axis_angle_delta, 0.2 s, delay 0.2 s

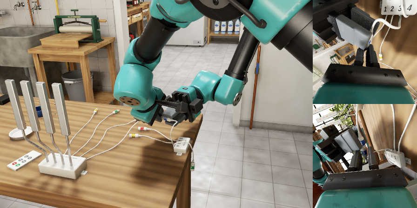R 616 -45 924, 21 95 -25, -15 -22 -96, 18. L 661 -39 927, 10 -68 -73, 9 73 -67, 10. Camera 262 595 1300, 48 -77 -41, -86 -52 -4

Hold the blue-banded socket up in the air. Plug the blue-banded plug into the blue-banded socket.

right position: -1.1 -3.1 1.0; rotation: -0.01 0.39 0.92 0.1
left position: 0.0 0.0 0.0; gripper: 0.0
